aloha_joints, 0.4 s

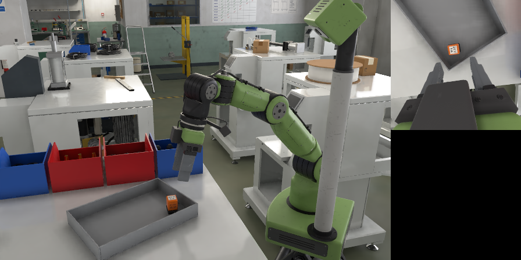R joints -63 36 -4 41 -13 88 29, 263 460 121, 16 20 -97, 70 -71 -3, 57. Torso joints 316. Camera -191 1158 536, 48 -81 -34, -86 -50 -1
[-1.100, 0.636, -0.076, 0.716, -0.235, 1.533, 0.511, 0.60, 0.316]

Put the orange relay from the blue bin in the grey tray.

done
